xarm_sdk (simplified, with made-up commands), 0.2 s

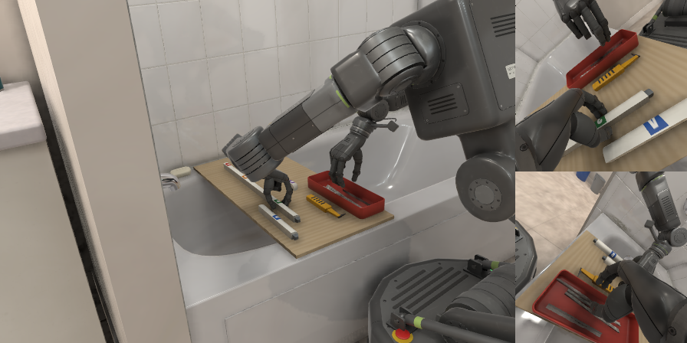R 426 17 99, 0 0 -100, 10 99 0, 35, tips 15 22 124, 24 72 125, 6 71 125, -10 41 66, -22 39 59. L 559 178 29, -7 1 -100, 16 99 0, 25, tips 18 -27 125, 24 -68 126, 6 -67 125, -10 -43 56, -22 -42 51. Base. Camera -392 860 660, 77 -50 -41, -57 -82 -8
right.set_servo_cartesian([426.1, 16.6, 99.3, 180.0, -0.2, 174.2])
right.set_gripper_position(306)
right.move_thumb(14.8, 21.9, 123.9)
right.move_index(23.7, 71.5, 125.4)
right.move_middle(6.1, 71.4, 125.3)
right.move_ring(-9.7, 40.5, 66.1)
right.move_little(-21.8, 39.5, 59.5)
left.set_servo_cartesian([558.5, 177.7, 29.1, 180.0, -4.2, 170.5])
left.set_gripper_position(222)
left.move_thumb(17.8, -27.4, 124.6)
left.move_index(23.9, -67.7, 125.9)
left.move_middle(5.9, -67.2, 125.1)
left.move_ring(-9.7, -42.7, 56.0)
left.move_little(-22.0, -42.2, 50.6)
base.move(0.0, 0.0, 0.0)

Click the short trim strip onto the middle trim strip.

right.set_servo_cartesian([426.2, 16.8, 99.3, 180.0, -0.2, 174.2])
right.set_gripper_position(307)
right.move_thumb(14.9, 22.0, 123.9)
right.move_index(23.6, 71.5, 125.4)
right.move_middle(5.8, 71.8, 125.3)
right.move_ring(-9.7, 40.6, 65.5)
right.move_little(-21.6, 39.5, 59.5)
left.set_servo_cartesian([558.4, 178.5, 36.7, 179.9, -4.2, 170.5])
left.set_gripper_position(305)
left.move_thumb(16.0, -22.0, 124.5)
left.move_index(23.9, -70.8, 126.0)
left.move_middle(5.9, -71.0, 125.1)
left.move_ring(-9.7, -40.7, 62.0)
left.move_little(-22.0, -40.2, 53.6)
